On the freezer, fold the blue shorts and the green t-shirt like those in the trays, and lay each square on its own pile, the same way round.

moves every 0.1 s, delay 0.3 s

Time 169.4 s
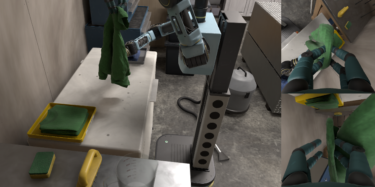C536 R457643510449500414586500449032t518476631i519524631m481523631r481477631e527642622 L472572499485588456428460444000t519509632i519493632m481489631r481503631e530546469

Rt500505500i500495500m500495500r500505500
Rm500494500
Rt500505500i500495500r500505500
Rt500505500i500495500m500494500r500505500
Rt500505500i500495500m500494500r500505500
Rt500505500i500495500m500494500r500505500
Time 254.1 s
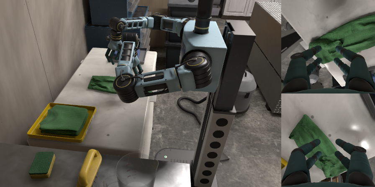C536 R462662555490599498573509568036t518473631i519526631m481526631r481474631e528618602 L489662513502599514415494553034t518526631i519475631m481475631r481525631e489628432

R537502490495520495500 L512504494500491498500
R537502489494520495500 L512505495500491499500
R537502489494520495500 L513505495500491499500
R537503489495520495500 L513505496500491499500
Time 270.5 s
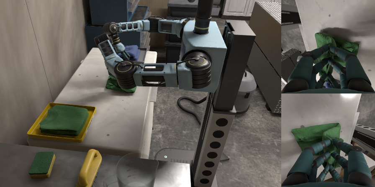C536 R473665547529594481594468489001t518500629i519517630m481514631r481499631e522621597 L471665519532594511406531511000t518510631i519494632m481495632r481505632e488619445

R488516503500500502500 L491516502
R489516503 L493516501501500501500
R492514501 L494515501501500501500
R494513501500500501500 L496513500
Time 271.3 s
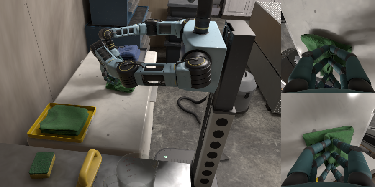C536 R465675550527594480595470489001t518500629i519517630m481514631r481499631e519624593 L464676521532594514405530511000t518510631i519494632m481495632r481505632e491622450

hold
hold
hold
L502499499
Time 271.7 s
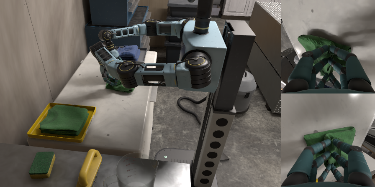C536 R464677550527594480595470489001t518500629i519517630m481514631r481499631e519624592 L464677522531594514405529511000t518510631i519494632m481495632r481505632e491623450

L502498499
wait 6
R500499499500500501500 L500500498500500501500m500539467r500462467
R499499499500500502500t500516489i500467481m500467480r500529477 L499500498500500502500t500478487i500532475m500531476r500470476
R498499499501500503500t500494499i500487495m500489494r500503494 L498500499500500503500t500498496i500507492m500505493r500495493
R498499499501500504500t500476502i500508500m500510500r500478500 L498499499500500504500t500515500i500482498m500481499r500519499
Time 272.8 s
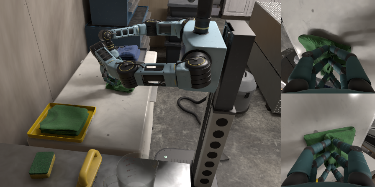C536 R464677550527594480595471489001t518500629i519517630m481514631r481499631e519624593 L464676522531594514405529511000t518510631i519494632m481495632r481505632e491622450

R497499499502500505500t501473502i500513501m500516501r500472501 L498499499500500505500t500520501i500477499m500476500r500524500
R497500500502500505500t501473501i500518502m500520502r500470501 L497499499499500505500t500522502i500473501
R497500500502500505500t500488500i500511501m500512501r500484500 L497499499499500506500t500510501i500485501
R497499500502500505500t500497500i500504500m500504500r500494500 L497500499499500506500t500502500i500495500m500494500
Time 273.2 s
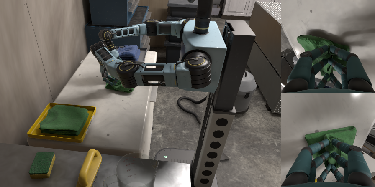C536 R463677550524595480596473489005t518492629i519514629m481513629r481495630e520624593 L463677522528595514404527511002t518512629i519493630m481493629r481507629e490622450

R497499500502500506500r500501500 L497500499500500506500r500502500
R496499500502500506500 L497500499500500506500i500501500
R497499499502500506500r500501500 L496499499500500506500
R497500500502500506500 L496499499500500506500
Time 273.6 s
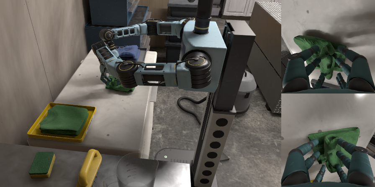C536 R462677550519597482597479488044t519469631i519530631m481530631r481470631e520624594 L461677522522597513403521511044t518531631i519470631m481472631r481528631e490622449

R497499500502500506500 L496500499500501506500
R497499500502500505500 L496500499499501506500
R497499499501500505500 L497500499499500505500
R497500499501500505500 L497499499500500505500
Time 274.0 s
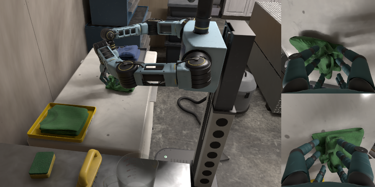C536 R460677550512598484598486488043t519471631i519529631m481530631r481471631e521624595 L460677522516598513402514511042t518529631i519471631m481471631r481529631e490621448

R498500499501500504500 L498499499500500504500
R498499500501500504500 L498499498500500504500
hold
hold
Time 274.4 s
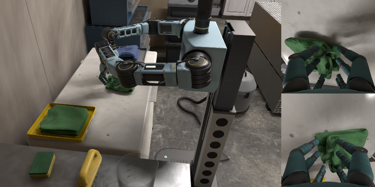C536 R459677551506599486599492488042t519471631i519529631m481530631r481471631e522623596 L458677522509599512401508511042t518529631i519471631m481471631r481529631e489620447

hold
hold
R498500499501500502500 L498500499500500502500
R495500500502500504500 L495500500500500505500
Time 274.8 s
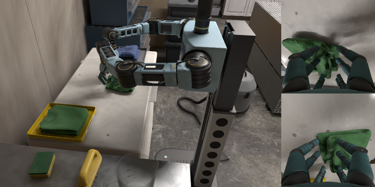C536 R458677551503599486599495488042t519471631i519529631m481530631r481471631e523623596 L457677522506599511401505511042t518529631i519471631m481471631r481529631e489620447

R492500501503500507500 L492500500500500507500
R490500501503500509500 L490500501501500509500
R488500502503500510500 L488500501501500510500
R487501502503500511500 L487500501501500511500
R487500502503500511500 L486500501501500511500
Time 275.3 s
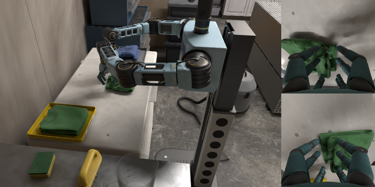C536 R456677551499599488599500488042t519471631i519529631m481530631r481471631e523623597 L455677522501599511401500511042t518529631i519471631m481471631r481529631e489620447

R488500501503500511500 L487501500501500511500
R489500501502500509500 L488500500501500510500
R491500501502500508500 L491500500500500509500
L494500500
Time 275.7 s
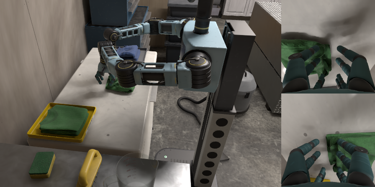C536 R452678552488599491599510488042t519471631i519529631m481530631r481471631e524623597 L451677522491599512401490511042t518529631i519471631m481471631r481529631e489619447

R498499500501500503500
hold
hold
hold
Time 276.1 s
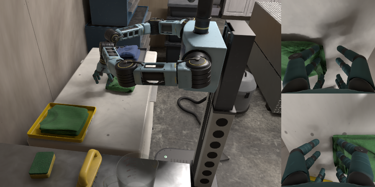C536 R448678553479598493597520488042t519471631i519529631m481530631r481471631e524624598 L447678523481598512403480511042t518529631i519471631m481471631r481529631e489619446

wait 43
R499501499500500502500 L499501499501500502500
R496503499500500503500 L497502499501500503500
R494504500501500505500 L494504499501500505500
R492505500501500506500 L492504500501500506500
R490505501501500507500 L491505500501500506500
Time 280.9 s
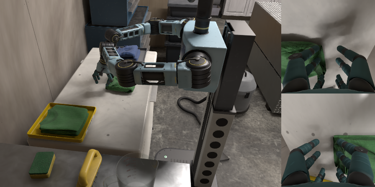C536 R448678553478597493597521489042t519471631i519529631m481530631r481471631e524624598 L446678523480597512403479511042t518529631i519471631m481471631r481529631e489619446

R489505501501500506500 L490505500501500506500
R489505501501500506500 L489505500501500506500
R488504501501500505500 L488504501501500505500
R489504501500500505500 L489503501501500505500
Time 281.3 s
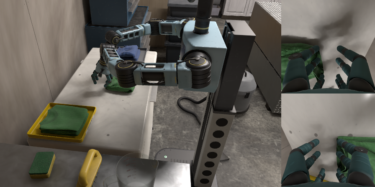C536 R445679553472596494596527489042t519471631i519529631m481530631r481471631e525625598 L444679523475596513404473511042t518529631i519471631m481471631r481529631e489619446

R489503501500500504500 L489503501500500504500
R490502501500500504500 L491502501500500504500
R492501500 L492502501500500503500
hold
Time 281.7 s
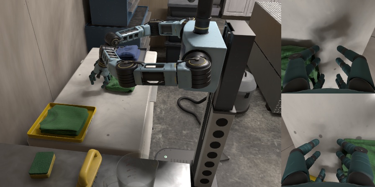C536 R440681554466594494594533489042t519471631i519529631m481530631r481471631e524626597 L439681524469594514406467511042t518529631i519471631m481471631r481529631e489620447

hold
R500499499 L500499499
hold
hold
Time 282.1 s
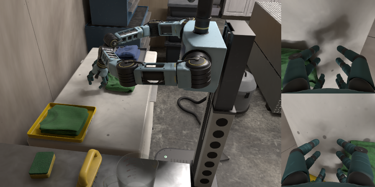C536 R437682554464593494593535489042t519471631i519529631m481530631r481471631e523626596 L436682524466593513407464511042t518529631i519471631m481471631r481529631e490620449

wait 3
R501491499 L501491498500500499500
R501483499500500498500 L501483498500500498500
R501474499500500497500 L501474498500500496500
R502470498500500495500 L502470498500500495500
R505468498500500493500 L504468498500500492500
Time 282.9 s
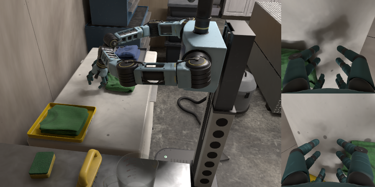C536 R437682554464593494593536489042t519471631i519529631m481530631r481471631e523626596 L436682524466593513407464511042t518529631i519471631m481471631r481529631e490620449

R509468497499500490500 L507468498499500490500
R517471496499500487500 L516471497498500487500
R525475496498500485500 L525476496498500485500
R529484495498500484500 L530485495498500484500
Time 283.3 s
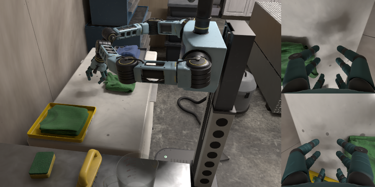C536 R438672554469595494595530489042t519471631i519529631m481530631r481471631e521622595 L437671524472595513405471511042t518529631i519471631m481471631r481529631e489615450

R531492495497500484500 L531492494499500485500
R528500495498500486500 L529499494499500486500
R525503496498500488500 L525503495499500488500
R517503497 L518503497
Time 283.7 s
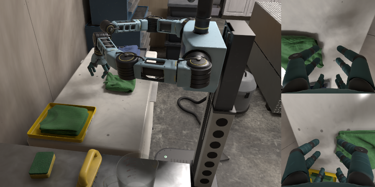C536 R444665553483598493598516488042t519471631i519529631m481529631r481471631e520619595 L443665524486598512402485511042t518529631i519471631m481471631r481529631e489613450

L510502498
R504500498500499498500
hold
hold
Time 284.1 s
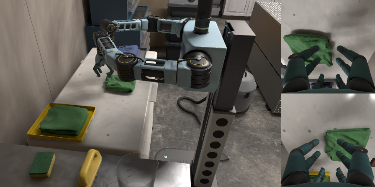C536 R453665552497599490599502488042t519471631i519529631m481529631r481471631e521619596 L452665522500599511401499512042t518529631i519471631m481471631r481529631e489614449

R501500499500500500500
hold
R501500499t500501500i500499500m500499500r500501500 L501500499
R501503498499500499500t500504499i500494499m500494499r500506499 L501503499501500499500t500495499i500507499m500507499r500493499
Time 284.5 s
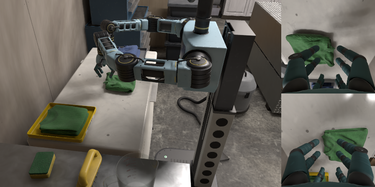C536 R454665552498600490599501489042t519471631i519529631m481529631r481471631e521619595 L452665522501599511401499512042t518529631i519471631m481471631r481529631e489614449

R501507496497501499500t500501500i500499500m500499500r500501500 L501507499502500498500t500498500i500502500m500502500r500498500
R501511495496501498500 L501512500503500497500t500494499i500509499m500509499r500491499
R501514494495501498500 L501515501504500496500t500501501i500499501m500499501r500501501
R501516494495500497500 L501517501504500495500
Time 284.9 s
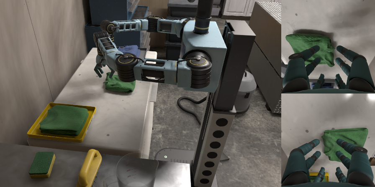C536 R454666552499599490599500489038t519473631i519527631m481527631r481473631e521619595 L452666523501599511401500512038t518527631i519473630m481473631r481527631e489614449

R501518495494500497500 L501519500504500495500
R501520496494500497500 L501520500504500496500t500501500
R501520497495501497500 L502521500504500497500i500499500
R501521498 L502520499503500498500
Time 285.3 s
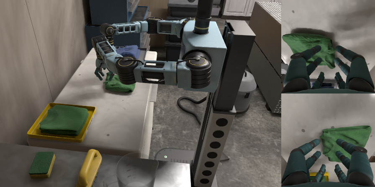C536 R454671550502599484599497488040t519472631i519528631m481528631r481472631e521622595 L452671523506599515401504512036t518527631i519474631m481475631r481525631e489617449

R501520498 L502520499501500498500
R501519499500500499500 L501519498
R502518499 L502518499500500499500
R502516499 L502516499
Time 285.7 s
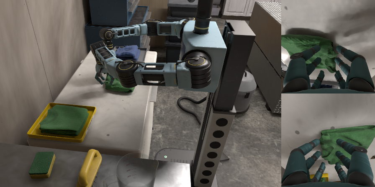C536 R454679549505598479599492487040t519472631i519528631m481528631r481472631e521625594 L452679524510598519401508512038t518527631i519473631m481474631r481526631e490622449

R502513499 L502513499
R501508499500500500500 L501508498
hold
hold
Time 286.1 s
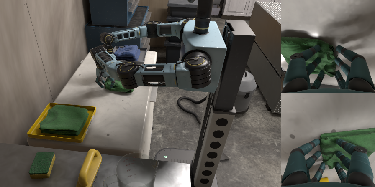C536 R454684549506598479599492488040t519472631i519528631m481528631r481472631e521627593 L453684524511598519401509512038t518527631i519473631m481474632r481526631e491624450

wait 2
R501500499 L502500499
R501501498 L502501499
L502503499
R501501498 L501503500
R501501499 L501503500
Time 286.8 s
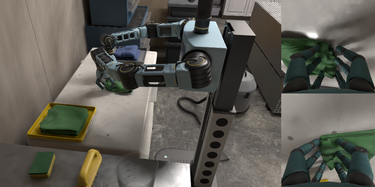C536 R454685549506598479599491488040t519472631i519528631m481528631r481472631e521628593 L453685524511598519401509512038t518527631i519473631m481474632r481526631e491625451

R501501499i500500501 L502503500
R501501499
R501502499
Li500499500
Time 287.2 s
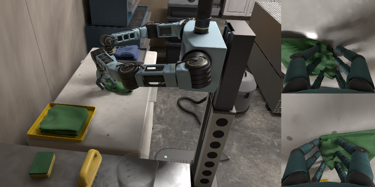C536 R454686549506598479599491488040t519472631i519528631m481528631r481472631e521628592 L453686524511598519401509512037t518527631i519473631m481474632r481526631e491625451

hold
hold
R500502498
Ri500501500 L501502499
hold
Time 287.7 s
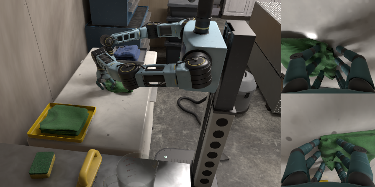C536 R454686549506598479599491488039t519472631i519528631m481528631r481472631e521628592 L453686524510598519401508512038t518527631i519473631m481474631r481526631e491625451

R501501499 Lm500499499
hold
hold
Ri500501500 Lt501501501
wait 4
Li500501500
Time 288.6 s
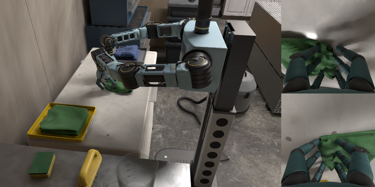C536 R454687549506598479599491488040t519472631i519528631m481528631r481472631e520628592 L453686524510598519401508512038t519527631i519473631m481473631r481526631e491625451

Lt500501500
L502498499500500499500
L501492498498500499500
L501486498497500500500
Ri500501501 L501482497496500501500
L501485493493500502500
L500490489489501504500
L500498488488501504500
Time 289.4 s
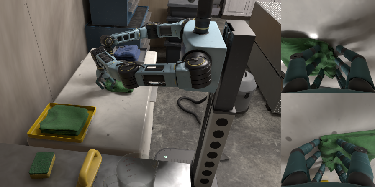C536 R454687549506598479599491488040t519472631i519528631m481528631r481472631e521628592 L453684524511598517401509512038t519528631i519473631m481473631r481526631e491623452

L500505491491501503500
L500512495495500502500
L501516497
L501515498499500501500
